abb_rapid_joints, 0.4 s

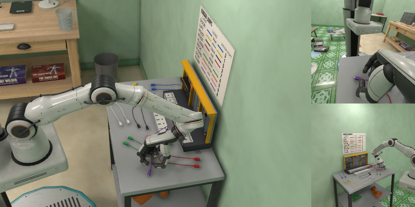R joints 20 60 62 -138 -128 81, 526 -238 832, -32 -31 -90, -69 72 0, 11, tips 24 44 154, 25 90 157, 9 62 105, -14 57 93, -30 56 85. Torso joints 510. Base. Camera 66 -1074 2033, 37 66 -65, 89 -45 4
MoveAbsJ [20.3,60.3,61.6,-137.6,-128.1,81.0], vmax, fine, tool0;
g_MoveTo 10.6;
Set_thumb [24.5,43.8,154.4];
Set_index [24.9,89.7,156.7];
Set_middle [9.1,61.6,105.1];
Set_ring [-13.8,56.6,93.5];
Set_little [-29.9,55.6,84.6];
Set_torso [510.1];
Set_base [0.0,0.0,0.0];

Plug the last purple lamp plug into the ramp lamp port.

MoveAbsJ [20.5,60.2,65.7,-145.0,-121.2,73.1], vmax, fine, tool0;
g_MoveTo 10.5;
Set_thumb [23.8,43.0,154.4];
Set_index [25.6,89.5,156.5];
Set_middle [8.3,61.5,105.2];
Set_ring [-13.9,56.8,93.5];
Set_little [-30.0,55.9,84.2];
Set_base [-0.1,0.1,0.0];
